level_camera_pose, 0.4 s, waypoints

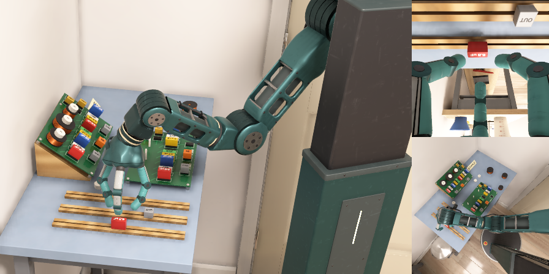R -132 875 1121, -2 93 -37, 83 -19 -52, 47, tips 0 -32 152, 28 16 153, -27 16 153. Base. Camera 949, 4 52 85, 100 -7 0
R467719530498593463583481448047t500500500i500500500m500500500 B500500500

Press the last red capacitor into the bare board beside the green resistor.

R466720526498593463583481447047t500501500
